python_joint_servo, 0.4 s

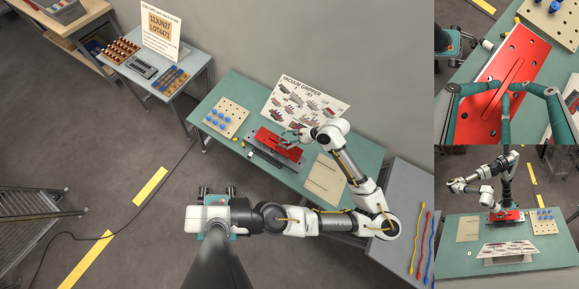R joints 97 96 -76 127 114 -82 63, 430 -375 156, 17 40 -90, 87 -48 -5, 13, tips 0 -17 199, 5 6 199, -13 5 198. Torso joints 296. Base. Camera 100 -10 955, 36 1 -93, 1 -100 -1
arm.servo_j([1.700, 1.678, -1.330, 2.220, 1.990, -1.438, 1.092])
arm.gripper.move(0.013)
arm.move_thumb(0.000, -0.017, 0.199)
arm.move_index(0.005, 0.006, 0.199)
arm.move_middle(-0.013, 0.005, 0.198)
torso.move(0.296)
base.move(0.000, 0.000, 0.000)

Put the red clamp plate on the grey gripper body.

arm.servo_j([1.694, 1.702, -1.326, 2.252, 1.967, -1.415, 1.166])
arm.gripper.move(0.009)
arm.move_thumb(0.000, -0.013, 0.198)
arm.move_index(0.004, 0.005, 0.198)
arm.move_middle(-0.012, 0.005, 0.197)
